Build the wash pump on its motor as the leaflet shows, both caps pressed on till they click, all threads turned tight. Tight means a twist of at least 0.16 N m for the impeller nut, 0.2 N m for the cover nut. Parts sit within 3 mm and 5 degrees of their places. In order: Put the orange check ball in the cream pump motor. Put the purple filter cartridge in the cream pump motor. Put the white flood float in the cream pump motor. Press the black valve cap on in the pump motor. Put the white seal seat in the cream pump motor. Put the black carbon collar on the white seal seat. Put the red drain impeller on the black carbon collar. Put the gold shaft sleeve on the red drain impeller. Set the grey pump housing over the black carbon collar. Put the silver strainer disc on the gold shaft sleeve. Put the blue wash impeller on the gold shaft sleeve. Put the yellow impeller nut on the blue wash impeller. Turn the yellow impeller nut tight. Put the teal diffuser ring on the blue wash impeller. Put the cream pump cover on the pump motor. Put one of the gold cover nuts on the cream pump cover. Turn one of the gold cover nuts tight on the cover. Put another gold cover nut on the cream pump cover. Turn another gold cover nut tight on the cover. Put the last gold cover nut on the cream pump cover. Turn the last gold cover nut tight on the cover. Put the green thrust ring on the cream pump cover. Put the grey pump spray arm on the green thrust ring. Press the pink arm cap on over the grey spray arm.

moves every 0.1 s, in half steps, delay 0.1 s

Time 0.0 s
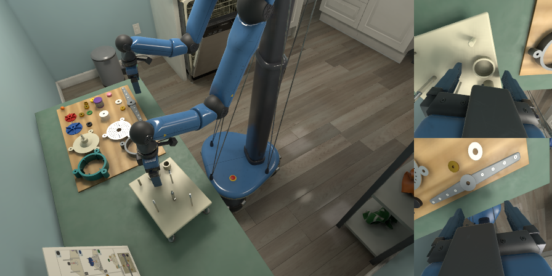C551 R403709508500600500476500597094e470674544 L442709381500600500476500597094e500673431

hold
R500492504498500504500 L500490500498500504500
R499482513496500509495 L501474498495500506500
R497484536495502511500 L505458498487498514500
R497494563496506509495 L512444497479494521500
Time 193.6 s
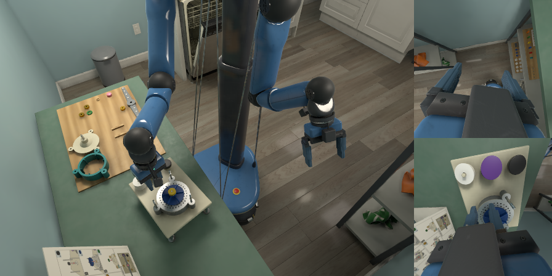C551 R441694363500600500567500574028e447654442 L585674368521588458403515481094e544674447

R397524545500442500500
R396526544500448500496
R394530543502446501500
R396536544501440503500
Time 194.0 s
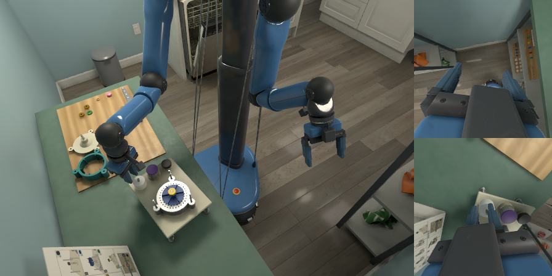C551 R418700372501600500530500595024e438657449 L585674368521588458403515481094e544674447

R398538543499436502500
R404538541500436500500
R407538538500438500500
R410534537499444502497
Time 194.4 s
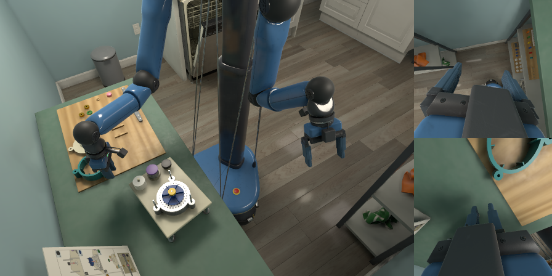C551 R396709382501600500482500598024e430658453 L585674368521588458403515481094e544674447

R423530533501456503500
R439524527502468501500
R461520517500480500500
R481516509499490502500
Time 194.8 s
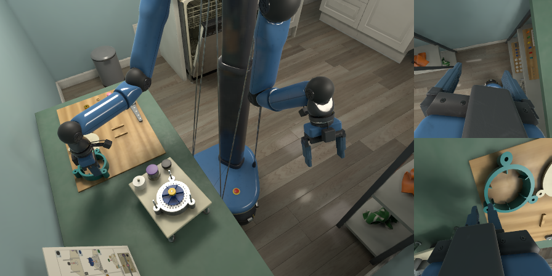C551 R380715389501600500454500589021e424657455 L585674368521588458403515481094e544674447

R492510503
hold
hold
hold
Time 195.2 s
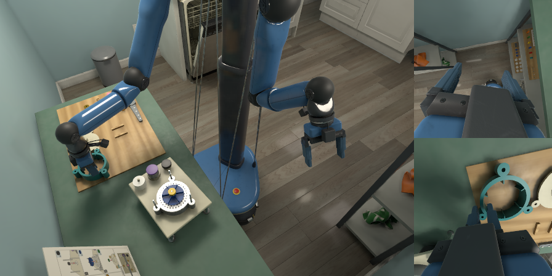C551 R378717389500600500451500587021e424657455 L585674368521588458403515481094e544674447

hold
R499508497
R497518496
R497520496
R498522499
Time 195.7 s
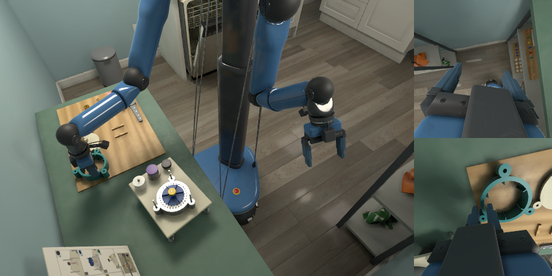C551 R378720389500600500451500587021e423656454 L585674368521588458403515481094e544674447

R500520500
R500516500
R500510500
R500502500
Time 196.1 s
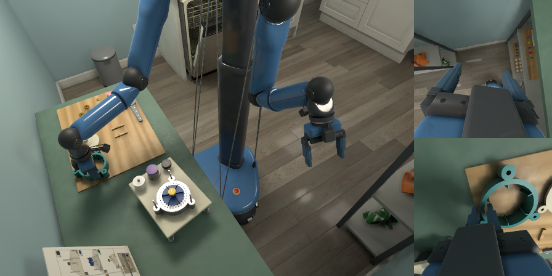C551 R378724389500600500451500587021e423656454 L585674368521588458403515481094e544674447

hold
hold
R500500500500500500479
hold
hold
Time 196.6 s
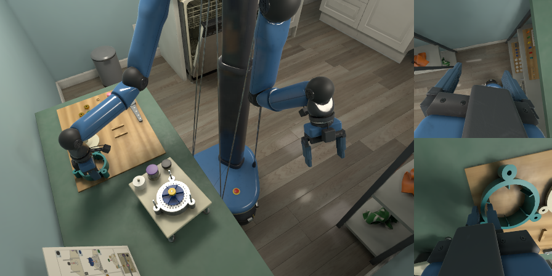C551 R378724388500600500451500587016e423656454 L585674368521588458403515481094e544674447

hold
hold
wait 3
R503482499
R505464498
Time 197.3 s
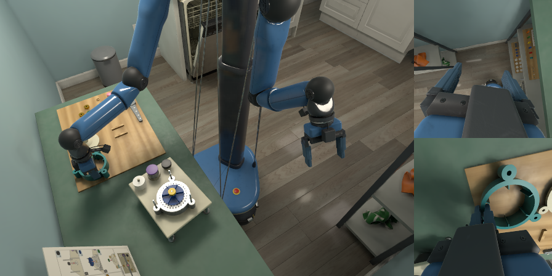C551 R378722388500600500451500587009e423656454 L585674368521588458403515481094e544674447

R517456492
R533454487
R556450475500498500500
R576446465501494498500
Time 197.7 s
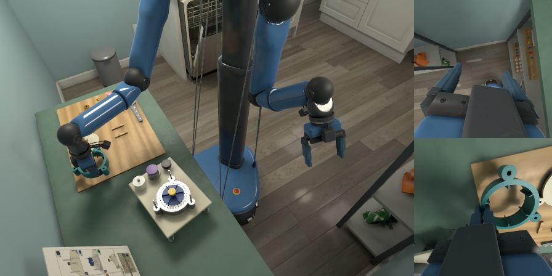C551 R385712385500600500451500587009e427657454 L584674368522588458403515481094e544674447

R588442457501494498500
R595438452500494500500
R598438451500494500500
R600440452500494500500
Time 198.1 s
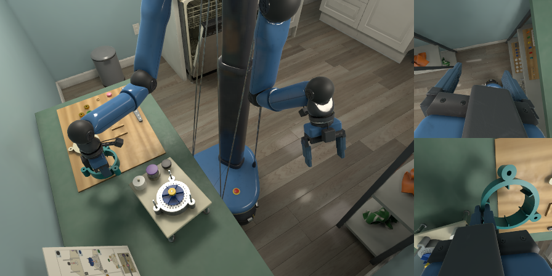C551 R403701376500600500447500585009e434656448 L585674368522588458403515481094e544674447

R602444452500494500500
R604448451500494500500
R605456450501494498500
R606460448501492498500
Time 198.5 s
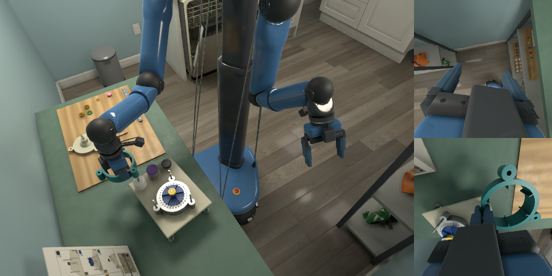C551 R426689365500600500444500583009e443651440 L585674368522588458403515481094e544674447

R609464447500492500500
R608468449500494500500
R607476451500494500500
R602484451500494500500
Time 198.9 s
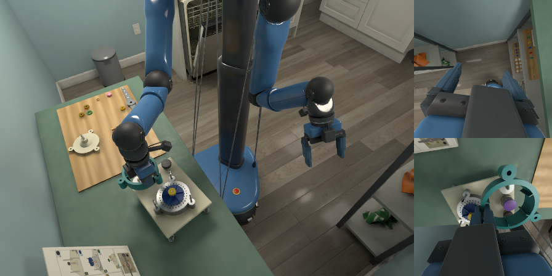C551 R449682354500600500439500580009e453642430 L585674368522588458403515481094e544674447

R587492459500494500500
R571496467
R546504477498498499500
R523508489498498499500
